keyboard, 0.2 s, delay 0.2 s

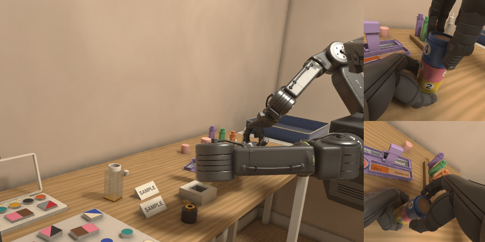R 291 329 1204, 1 100 0, -47 0 88, 52, tips 13 7 104, 20 72 105, 5 71 105, -8 34 52, -18 33 47. L 291 414 1204, 60 61 52, 65 0 -76, 35, tips 13 -16 104, 20 -62 105, 6 -63 105, -9 -36 47, -18 -35 43. Base. Camera 432, 2 21 98, 100 -10 0

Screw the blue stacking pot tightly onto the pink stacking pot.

R> a1 r1 q23 x1 ring 0 0 2 little 1 -1 3 L> x15
